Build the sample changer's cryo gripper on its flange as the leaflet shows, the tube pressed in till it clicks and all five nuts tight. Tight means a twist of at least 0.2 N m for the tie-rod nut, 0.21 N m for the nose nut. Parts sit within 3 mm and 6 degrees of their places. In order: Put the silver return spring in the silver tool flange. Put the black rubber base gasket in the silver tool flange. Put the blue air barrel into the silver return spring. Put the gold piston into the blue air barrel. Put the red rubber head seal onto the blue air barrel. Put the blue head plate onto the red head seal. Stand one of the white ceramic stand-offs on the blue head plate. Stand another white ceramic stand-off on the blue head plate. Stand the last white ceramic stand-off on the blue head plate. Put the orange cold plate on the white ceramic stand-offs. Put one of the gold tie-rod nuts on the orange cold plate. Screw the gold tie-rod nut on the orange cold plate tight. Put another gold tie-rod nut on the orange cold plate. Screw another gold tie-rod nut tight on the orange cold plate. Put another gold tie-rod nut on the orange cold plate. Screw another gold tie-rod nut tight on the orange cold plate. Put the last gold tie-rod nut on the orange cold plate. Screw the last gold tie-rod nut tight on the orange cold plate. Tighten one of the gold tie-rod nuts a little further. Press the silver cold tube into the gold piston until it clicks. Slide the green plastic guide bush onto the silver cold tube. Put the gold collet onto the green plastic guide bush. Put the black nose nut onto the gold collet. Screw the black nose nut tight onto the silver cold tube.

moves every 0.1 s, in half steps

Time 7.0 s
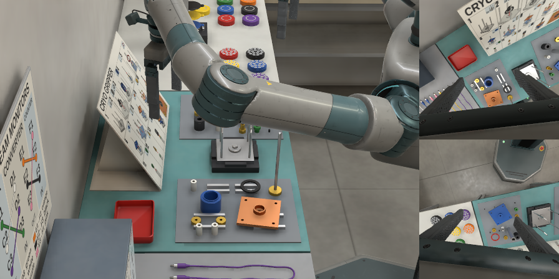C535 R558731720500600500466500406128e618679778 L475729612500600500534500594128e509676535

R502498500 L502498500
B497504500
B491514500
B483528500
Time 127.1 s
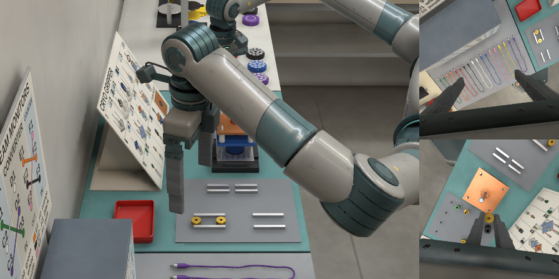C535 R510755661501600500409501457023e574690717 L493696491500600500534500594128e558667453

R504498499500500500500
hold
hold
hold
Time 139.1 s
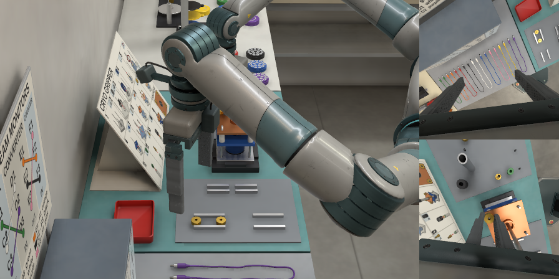C535 R510767661500600500589500454023e574675711 L493696491500600500534500594128e558667453

R502498502500468500510
R502498502500434500509
R502498502500398498500
R502498502500374500500
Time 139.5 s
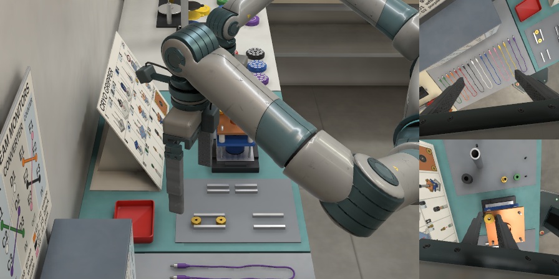C535 R510767661500600500598500481032e574677712 L493696491500600500534500594128e558667453

R502498502500360500500
R502498502500356500500e496528509
R504498501500354500500
R502500502500354500500
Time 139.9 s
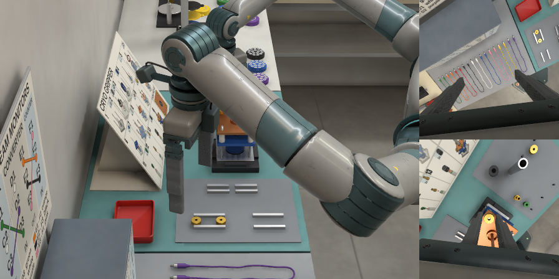C535 R510767661500600501582499557032e574682714 L493696491500600500534500594128e559668453

R502498502498352500500
R502500502498352500500
R502498502498352500500e495526505
R502500500500352500500
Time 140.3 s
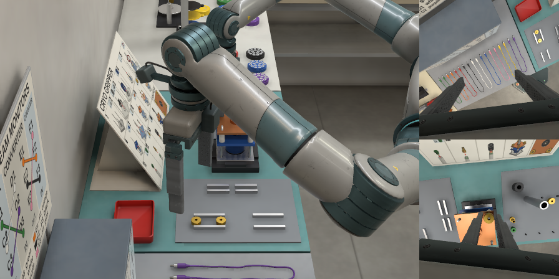C535 R510767661500600500513500599032e573687716 L493696491500600500534500594128e559668453

R502498502500354500500
R502498500500354500500
R502498502500354500500
R502498502500352500500e497524505
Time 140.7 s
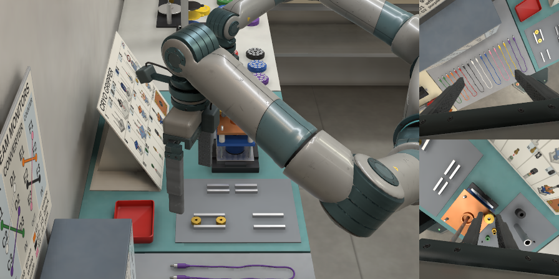C535 R510767661500600501435500576032e573691717 L493696491500600500534500594128e559668453

R504498501498352500500
R504500501498352500500e497520503
R502500502500352500500
R502498500500352500500
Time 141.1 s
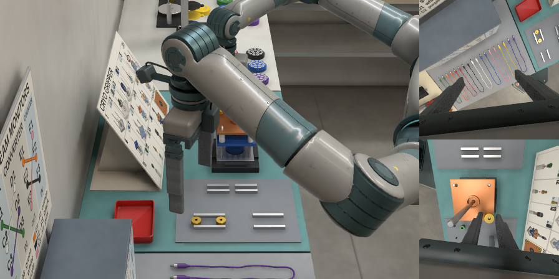C535 R510767661500600500400500503032e573694718 L493696491500600500534500594128e559668453

R502498500500352500500
R502498502500352498500e496514499
R502498502500354500500
R502498502500354500500
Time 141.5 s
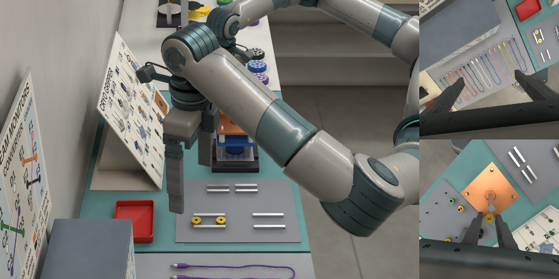C535 R510767661500600500424500435032e573697719 L493696491500600500534500594128e559667453

R502500500500352500500
R504500501500352500500
R502498502500352500500
R502498502500360500500e495510497
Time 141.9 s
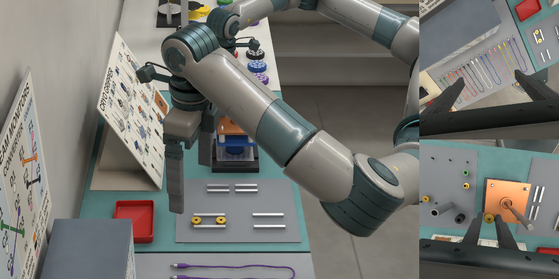C535 R510767661500600500497500400032e572700719 L493696491500600500534500594128e559667453

R502498502500400500500
R502498500500444500500
hold
hold
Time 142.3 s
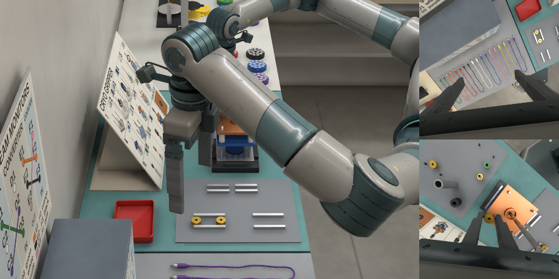C535 R510767661501600500549500413032e572700719 L493696491500600500534500594128e559668453

hold
hold
R502498502500500500480
hold
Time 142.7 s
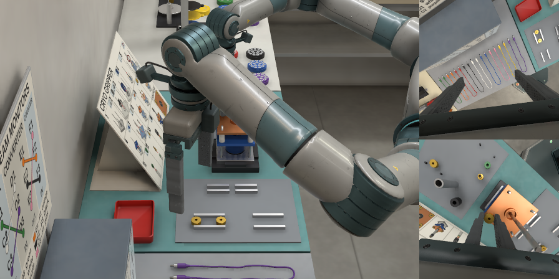C535 R510767661501600500550500413024e572700719 L493696491500600500534500594128e559668453

hold
hold
R502498502500516500500
R502498502500546500500
R502498502500582500500
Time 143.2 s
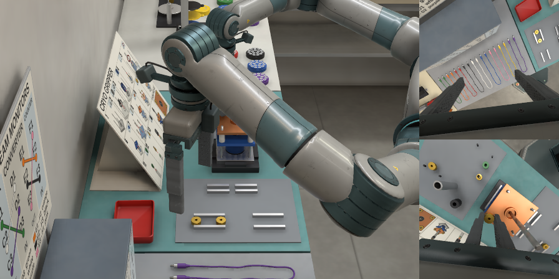C535 R510767661501600500542500409024e572700719 L493696491500600500534500594128e559668453

R502498502500614500500
R502498502500634500500e497488495
R502498502500642500500
R502498502502646500500
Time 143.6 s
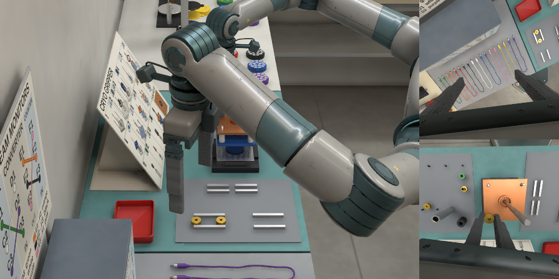C535 R510767661501600500475500403024e572699719 L493696491500600500534500594128e559667453

R502498502502646500500
R502498502502648500500e499482494
R502498502502648502500
R502498502502648502500
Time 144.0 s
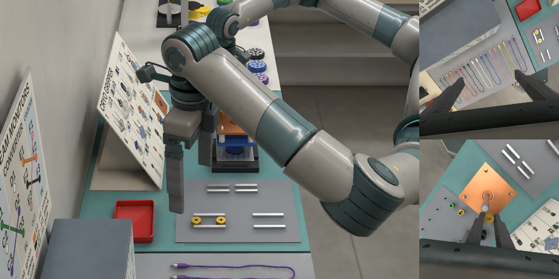C535 R510767661500600500412500453024e573696718 L493696491500600500534500594128e558667453

R502498502502648500500
R502498502500648500500e501482496
R502498502500648500500
R502498502500648500500
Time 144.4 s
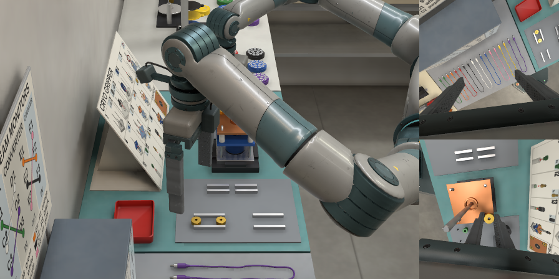C535 R510767661500600500406500535024e573693718 L493696491500600500534500594128e558667453

R502498502500646500500
R502498502500646500500e498478490
R502498502502648500500
R502498502502648500500
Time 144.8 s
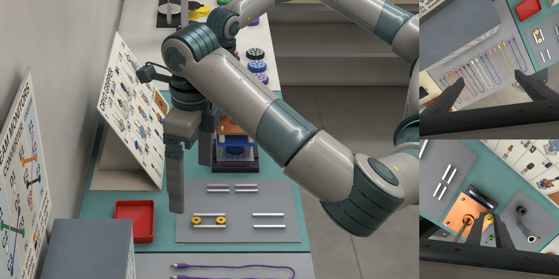C535 R510767661500600500453500588024e573690717 L493696491500600500534500594128e558668453

R502498502502648500500
R502498502500648502500
R502498502502648502500e499472488
R502498502502648502500
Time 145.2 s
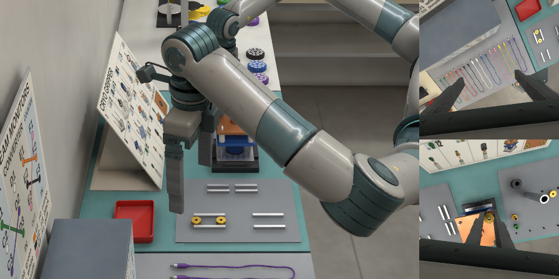C535 R510767661500600500534500594024e574686716 L493696491500600500534500594128e558668453

R502498502502648500500
R502498502502646500500
R502498502502646500500e496472482
R502498502502648500500
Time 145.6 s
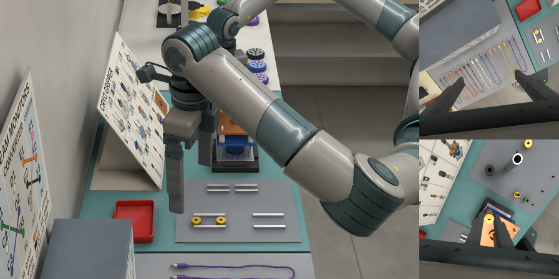C535 R510767661500600500592500538024e574682714 L493696491500600500534500594128e558667453

R502498502502648500500
R502498502500622500500
R502498502500578500500
hold
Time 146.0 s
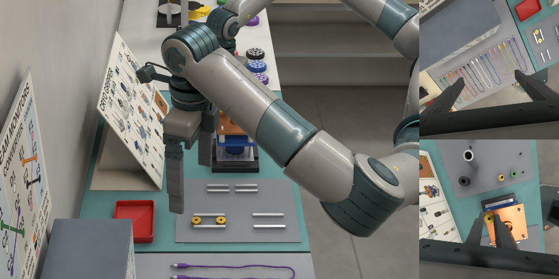C535 R510767661500600500591500459024e574677712 L493696491500600500534500594128e558667453

hold
hold
hold
R502498502500470500510e495504497
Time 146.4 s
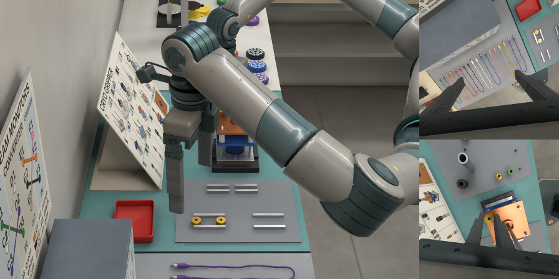C535 R510767661500600500589500454024e574677712 L493696491500600500534500594128e558667453

R502498502500436500508
R502498502500398500500
R504500501500374500500
R504500501500362500500
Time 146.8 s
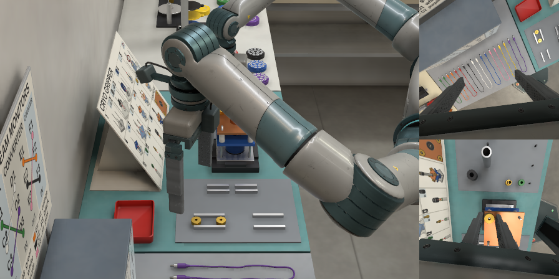C535 R510767661500600500600500499032e574679713 L493696491500600500534500594128e558667453

R502498502500356500500
R502498502500354500500e493530508
R502498502500352500500
R502500502500352500500
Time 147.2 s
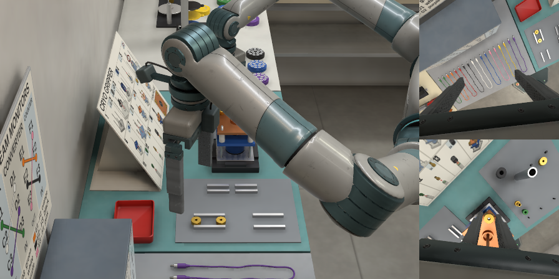C535 R510767661500600501569499573032e574684715 L493696491500600500534500594128e559667453

R502500500500352500500
R502500502500352500500e495526505
R502498502500352498500
R502498502500354498500
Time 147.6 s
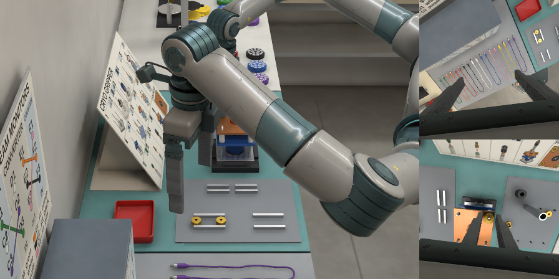C535 R510767661500600501491499600032e573688717 L493696491500600500534500594128e559667453

R502498502498354500500
R502498502498354500500e497520503
R504498501498352500500
R504498499500352500500
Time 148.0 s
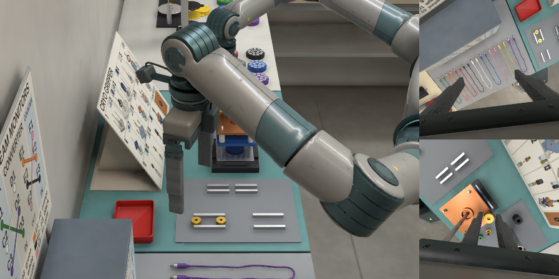C535 R510767661500600500421500561032e573692718 L493696491500600500534500594128e559667453

R502498500500352500500
R502498502500352500500
R502500502500352500500
R502500502500352498500e496516499
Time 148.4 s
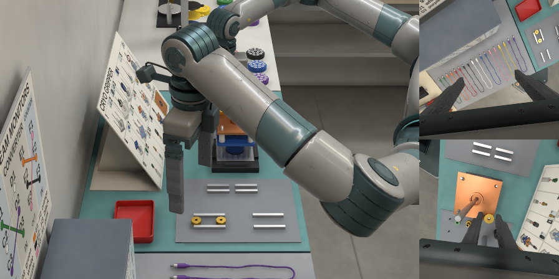C535 R510767661500600500402500482032e573696718 L493696491500600500534500594128e559667453

R502498502500354500500
R502498500500354500500
R502498500500352500500
R504498501500352500500
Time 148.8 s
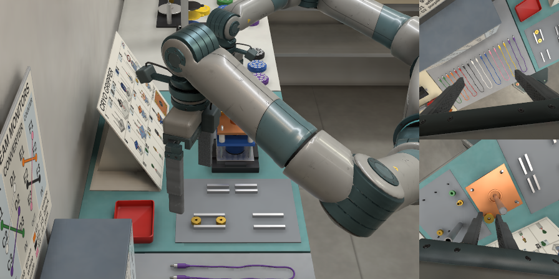C535 R510767661500600500447500415032e572698719 L493696491500600500534500594128e559668453

R502498502500352500500e496514499
R502498502500352500500
R502500502500360500500
R502500502500400500500
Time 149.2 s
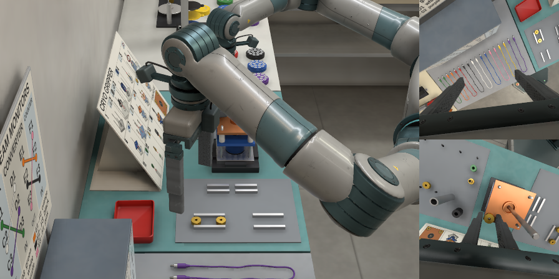C535 R510767661500600500528500404032e572701719 L493696491500600500534500594128e559667453

R502498502500444500500
hold
hold
hold
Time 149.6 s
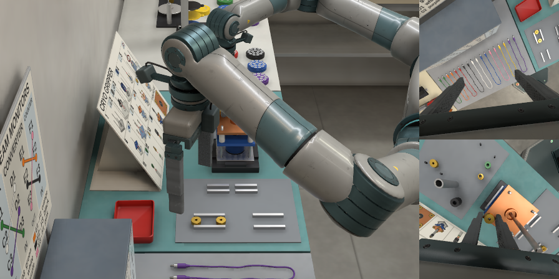C535 R510767661500600500550500413032e572701719 L493696491500600500534500594128e559667453

hold
R502498500500500500480
hold
hold
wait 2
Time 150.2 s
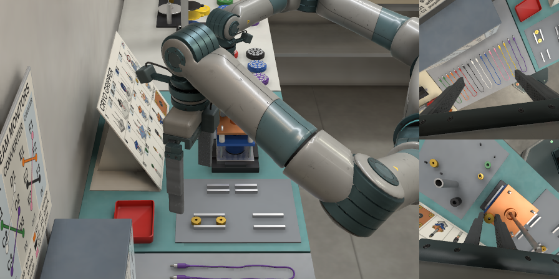C535 R510767661500600500550500413025e572701719 L493696491500600500534500594128e559667453

hold
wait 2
R502500502500518500500
R502500502500546500500
R504500501500582500500e502490500
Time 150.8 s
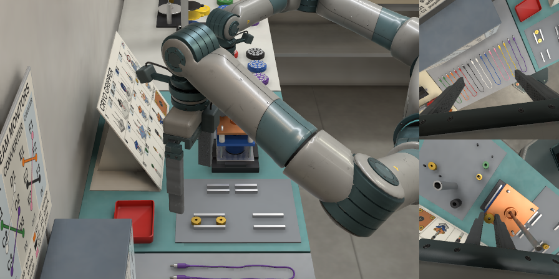C535 R510767661500600500542500409025e572701719 L493696491500600500534500594128e559667453

R504500501500614500500
R504500501500634500500
R504500501500642500500
R504500501500646500500e499486496
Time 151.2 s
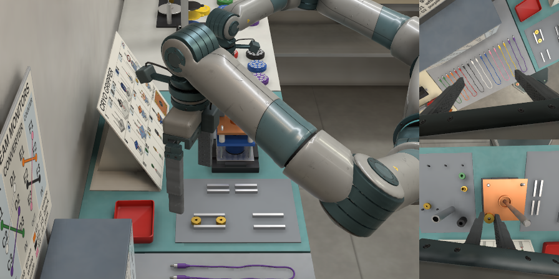C535 R510767661500600500475500403025e572699719 L493696491500600500534500594128e558667453

R502500502500646500500
R502500502502648500500
R502500502502648500500
R502500502502648500500
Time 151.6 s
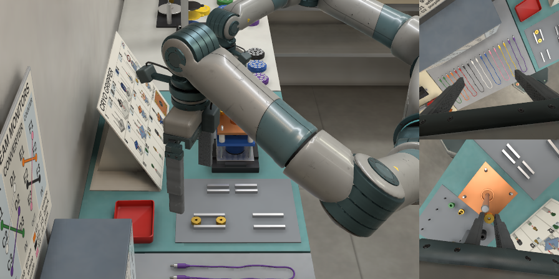C535 R510767661500600500412500453025e573697718 L493696491500600500534500594128e559667453

R502500502502648500500e499484494
R502500502502648500500
R502500502500648500500
R502500502500648500500e498478492
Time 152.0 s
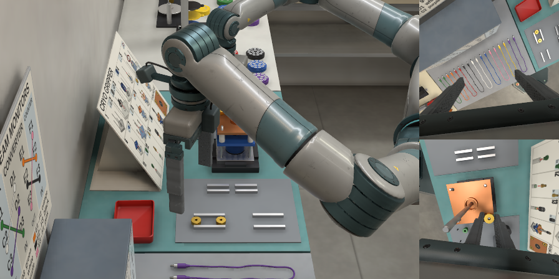C535 R510767661500600500406500534025e573694718 L493696491500600500534500594128e558667453

R502500502500646500500
R502500502500646500500
R502500502500648500500
R502500502502648500500
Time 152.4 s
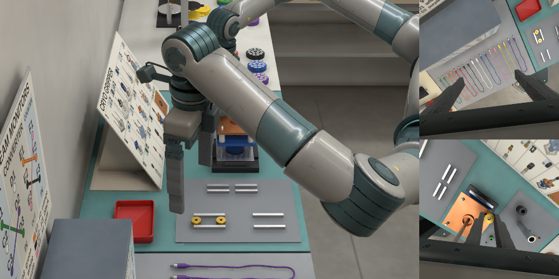C535 R510767661500600500462500593025e573690717 L493696491500600500534500594128e558667453

R502500502502648500500e497476488
R502500502502648500500
R502500502502648500500
R502500502502648500500
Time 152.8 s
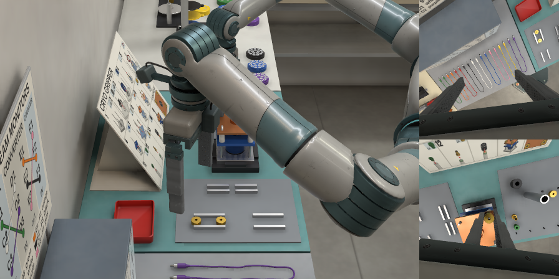C535 R510767661500600500544500590025e573686716 L493696491500600500534500594128e558667453

R502500502502648500500e497474484
R502500502502648500500
R502500502502648500500
R502500502502646500500
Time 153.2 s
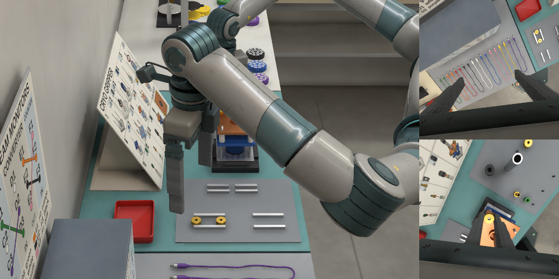C535 R510768661500600500596500528025e574682715 L493696491500600500534500594128e558667453

R502500502502646500500e495468479
R502500502502622500500
R502500502502578500500
R502500502500538500500
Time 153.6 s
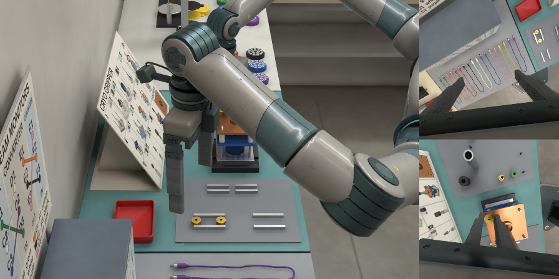C535 R510768661500600500593500463025e574677712 L493696491500600500534500594128e558667453

hold
hold
hold
R502500502500468500510
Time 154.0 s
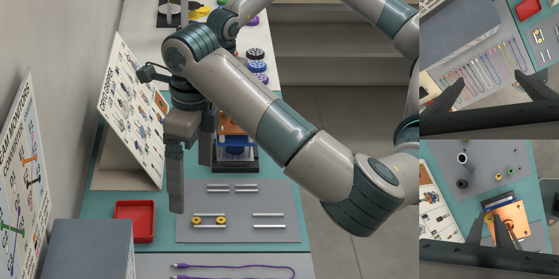C535 R510768661500600500588500453025e574677712 L493696491500600500534500594128e558667453

R502500502500434500507
R502500502500396498500
R502498502500374500500
R502498502500360500500
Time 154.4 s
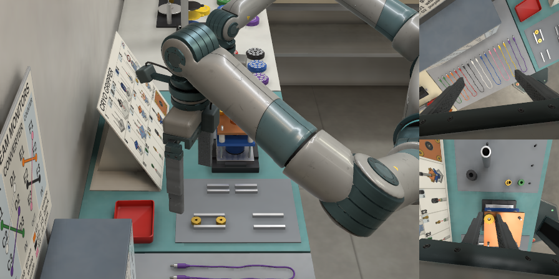C535 R510768661501600501599499489032e574680713 L493696491500600500534500594128e558667453

R502498502498354500500e496532511
R502498502498352500500
R502498502500352500500
R502498502500352500500
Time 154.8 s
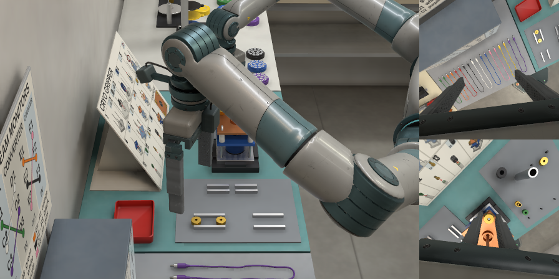C535 R510768661500600500568500573032e574685716 L493696491500600500534500594128e559667453

R504498499500352500500e495526505
R502498502500352500500
R502498502500354500500
R502498502498354500500
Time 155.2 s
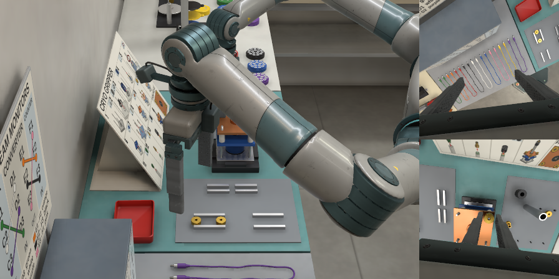C535 R510768661500600501491499600032e573689717 L493696491500600500534500594128e559667453

R502500502498352500500e497520503
R502498502500352500500
R504500499500352500500
R504498499500352500500
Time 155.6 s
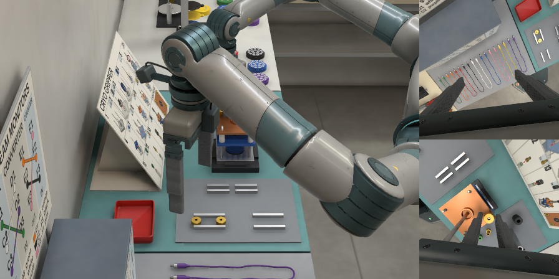C535 R510768661500600500420500560032e573692718 L493696491500600500534500594128e559668453

R502500502500352498500
R502498502500352498500
R502500502500352498500e496520501
R502498500498352500500
